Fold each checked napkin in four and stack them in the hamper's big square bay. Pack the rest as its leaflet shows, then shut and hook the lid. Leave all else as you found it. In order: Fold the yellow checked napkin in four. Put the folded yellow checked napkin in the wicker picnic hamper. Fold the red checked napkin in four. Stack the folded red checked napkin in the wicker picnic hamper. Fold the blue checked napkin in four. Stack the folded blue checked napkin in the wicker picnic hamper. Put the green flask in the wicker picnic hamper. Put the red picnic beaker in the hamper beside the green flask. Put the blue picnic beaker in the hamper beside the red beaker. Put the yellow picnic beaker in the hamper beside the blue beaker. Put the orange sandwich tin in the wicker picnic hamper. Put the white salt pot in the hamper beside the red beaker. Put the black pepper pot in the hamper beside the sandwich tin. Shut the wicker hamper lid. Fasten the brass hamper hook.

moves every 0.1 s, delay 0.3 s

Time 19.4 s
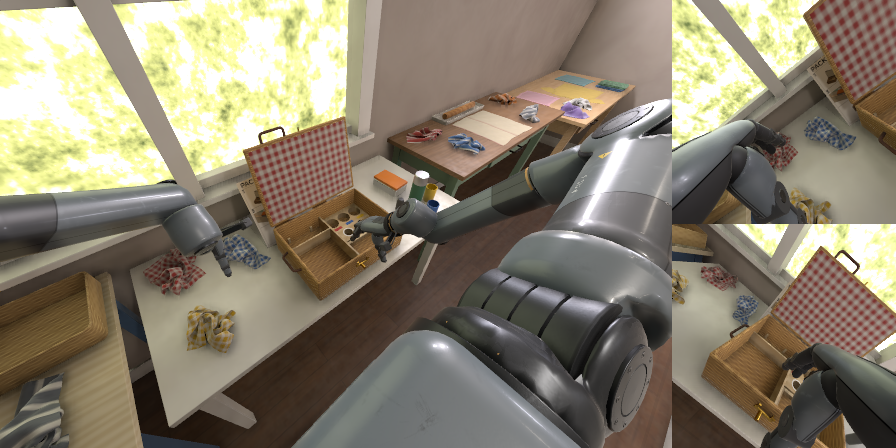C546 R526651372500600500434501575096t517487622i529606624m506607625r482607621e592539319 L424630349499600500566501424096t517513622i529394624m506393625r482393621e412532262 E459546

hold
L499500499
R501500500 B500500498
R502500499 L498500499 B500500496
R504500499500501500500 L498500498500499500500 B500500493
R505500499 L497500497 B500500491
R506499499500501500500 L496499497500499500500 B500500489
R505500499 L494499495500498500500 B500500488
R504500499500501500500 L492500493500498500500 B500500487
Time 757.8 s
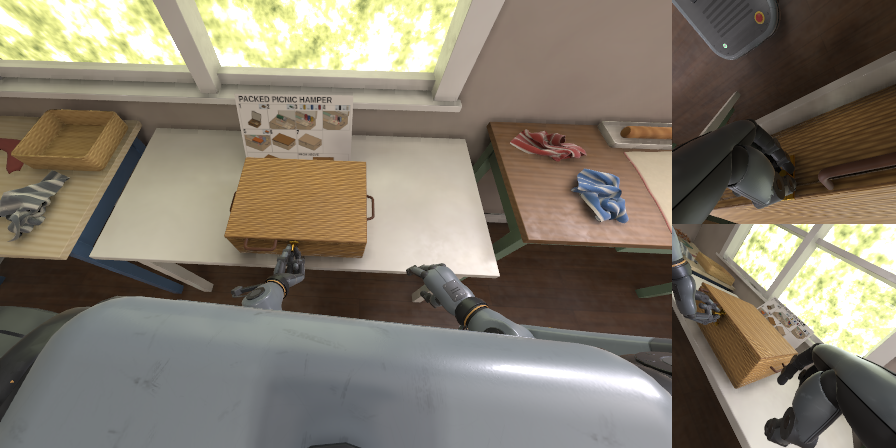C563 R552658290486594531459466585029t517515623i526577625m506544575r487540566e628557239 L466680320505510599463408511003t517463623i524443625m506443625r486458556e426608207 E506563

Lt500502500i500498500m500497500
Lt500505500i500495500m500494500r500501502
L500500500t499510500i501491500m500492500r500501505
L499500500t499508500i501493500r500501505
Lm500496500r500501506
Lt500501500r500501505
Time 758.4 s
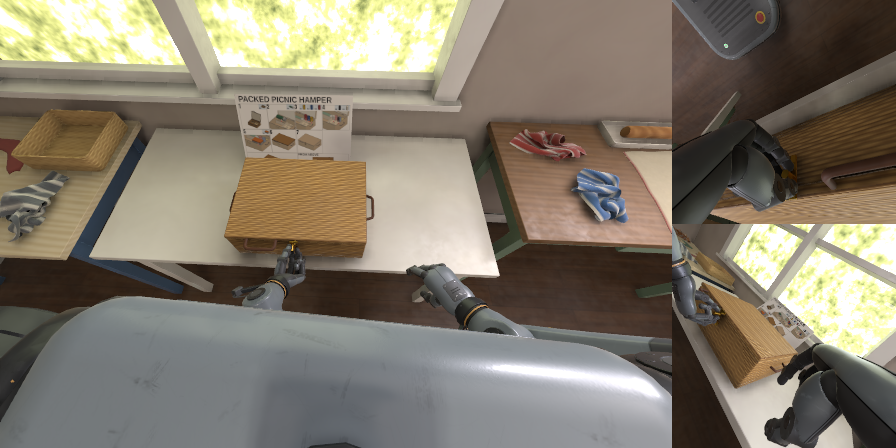C563 R552658290485594531459466585029t517515623i526577625m506544575r487540566e628557240 L466680320505510599463408511009t517466623i525440625m506440625r486458556e426608207 E506563

Lr500501504
L500500499t500501500m500499500
L499500494r500500501
L498500488t500503500i500498500m500497500r500500501
L498499484t500508500i501492500m500492500
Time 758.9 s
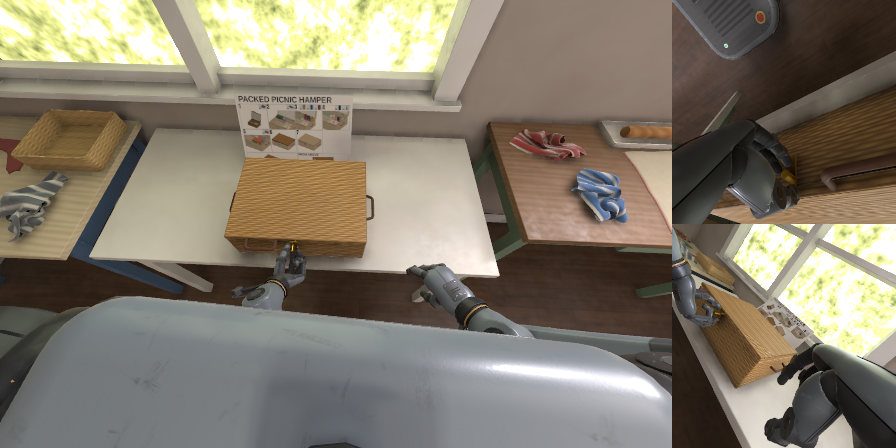C563 R552658290485594531459466585029t517515623i526577625m506544575r487540566e628557240 L466680320505510599463408511025t517474623i525432625m506433625r487460565e426608207 E506563

L498498482
L497498482
L497498482500500499500t500501500i500499500m500499500
L497497483499499493500t500505500i500495500m500495500
L496497485497498488500t500511500i501490500m500490500
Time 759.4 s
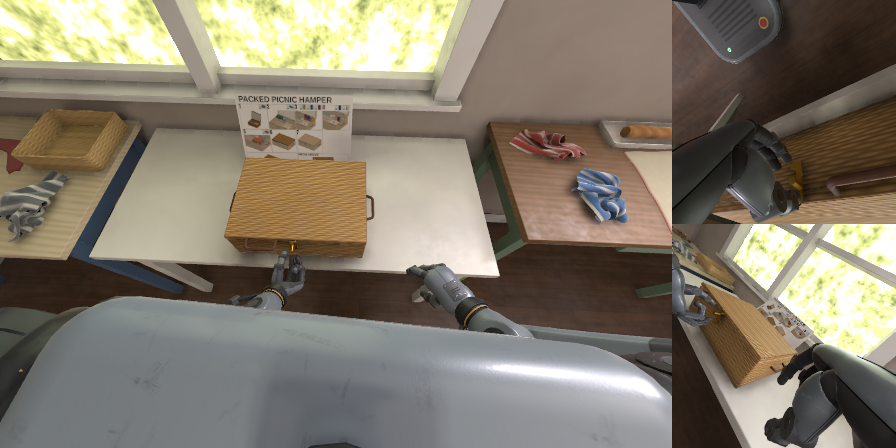C563 R552658290485594531459466585029t517515623i526577625m506544575r487540566e628557240 L465679314505510599463408511038t516480623i526426625m506426625r487460567e430604200 E506563

L495496486497497485500t500516500i501485500m500485500
L495496486497497484500t500517500i502484500m500484500
L494495486497497484500
L493494487497497485500
L493494487497497485500
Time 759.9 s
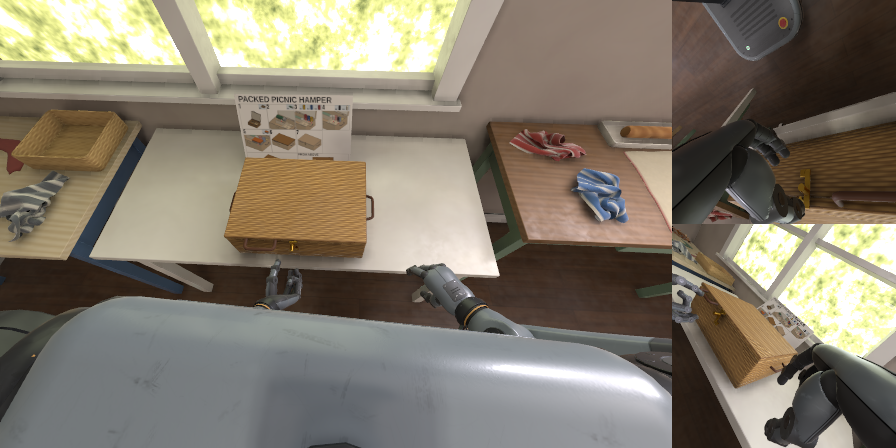C563 R552658290485594531459466585029t517515623i526577625m506544575r487540566e628557240 L463678305504513599449415513060t516491624i527415625m506415625r487460567e430598193 E506563

L492494488497498484500m500499500
L491494488497498484500
L490493489497497485500
L490492490496497485500
L490491490497497485500
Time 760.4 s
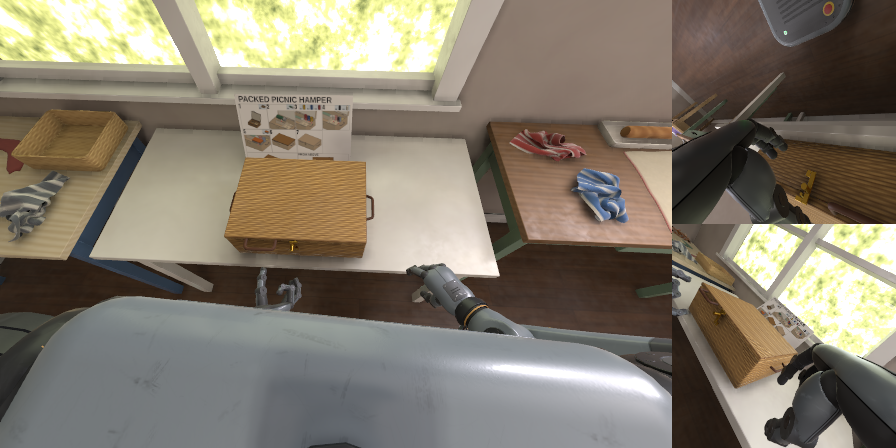C563 R552658290485594531459466585029t517515623i526577625m506544575r487540566e628557240 L460675298503518598427433514082t516503623i528404625m506404625r487460567e424592189 E506563

L489491491497497485500
L489492493497498485500
L493495496498499491500
hold
hold
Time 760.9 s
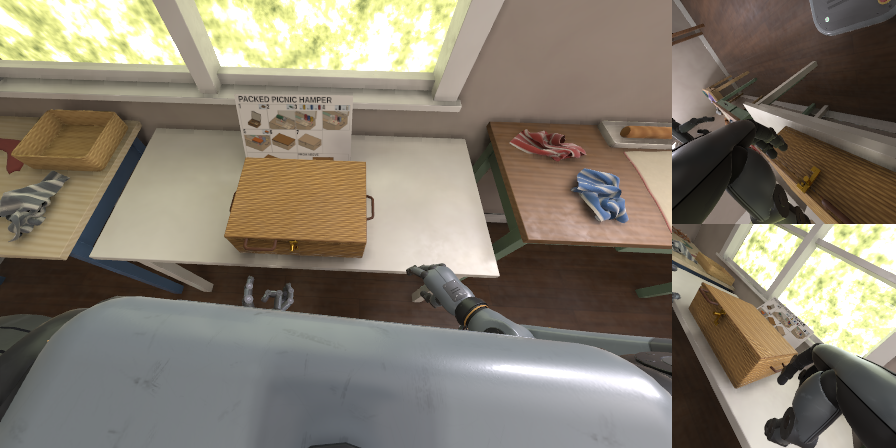C563 R552658290485594531459466585029t517515623i526577625m506544575r487540566e628557240 L454671291504524597409461513083t516503623i528404625m506403625r487460567e418586187 E506563

hold
hold
hold
hold
hold
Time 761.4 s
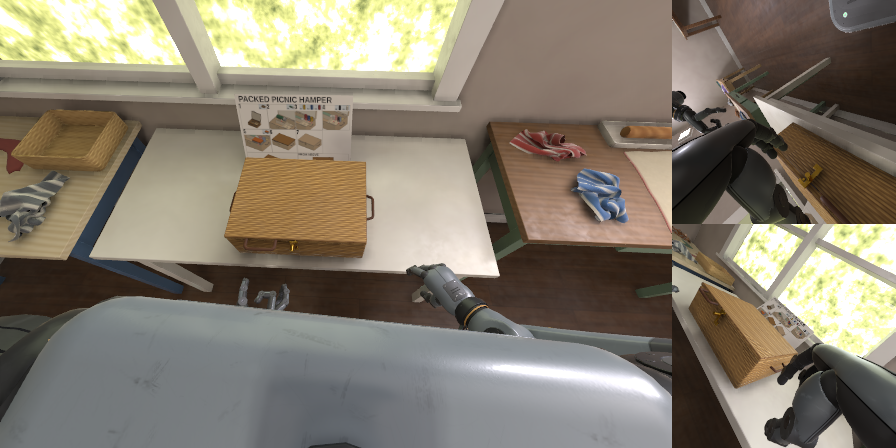C563 R552658290485594531459466585029t517515623i526577625m506544575r487540566e628557240 L452670290505525597406469513083t516503623i528404625m506403625r487460567e416584187 E506563

hold
hold
hold
hold
hold
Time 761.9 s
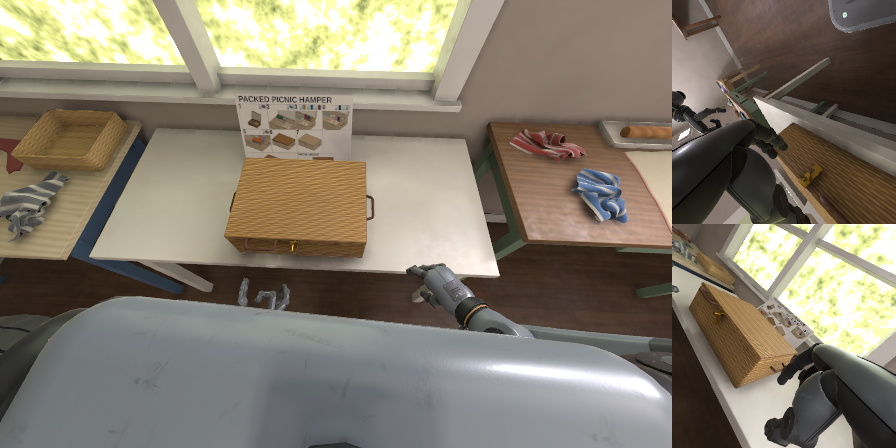C563 R552658290486594531459466585029t517515623i526577625m506544575r487540566e628557240 L452670290505525597406468513083t516503623i528404625m506403625r487460567e416584187 E506563

hold
hold
hold
hold
hold
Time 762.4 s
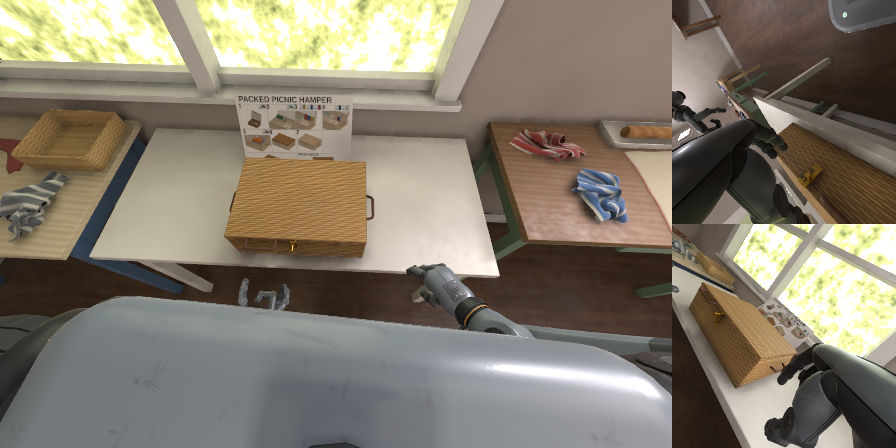C563 R552658290486594531459466585029t517515623i526577625m506544575r487540566e628557240 L452670290505525597406468513083t516503623i528404625m506403625r487460567e416584187 E506563

done
